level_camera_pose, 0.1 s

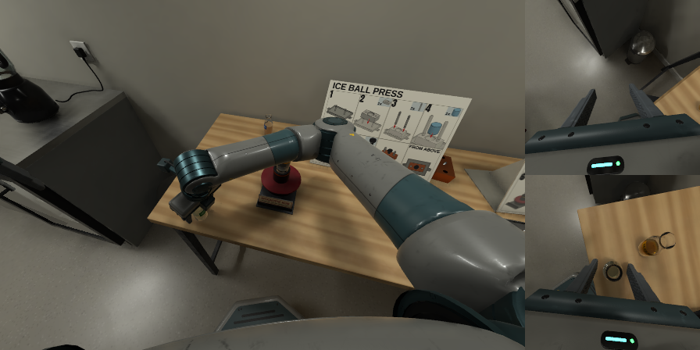R -200 527 295, -28 94 20, 58 0 82, 68. L -547 351 232, -24 94 25, 72 0 70, 77. Base. Head -7 50. Camera 561, 0 77 64, 100 0 0
R450632324472594520558500582068 L363588308476594525572500570077 B500500500 E500500

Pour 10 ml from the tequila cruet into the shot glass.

hold
